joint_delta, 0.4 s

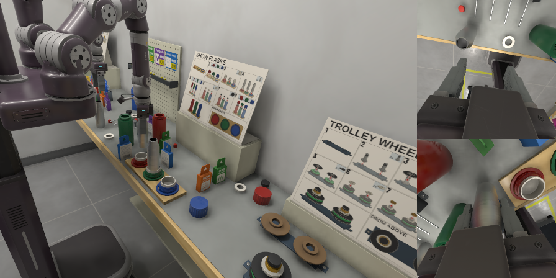R joints -26 49 15 114 -1 3 52, 352 -48 130, 0 0 -100, -43 -90 1, 47. L joints 19 -1 46 121 1 15 -20, 283 265 249, -1 -1 -100, 0 -100 1, 68. Torso joints 855. Base. Camera -97 -918 598, 63 62 -46, 74 -67 10

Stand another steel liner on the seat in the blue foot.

R623372475588499567328490 L607610538409502440396500 B500500500
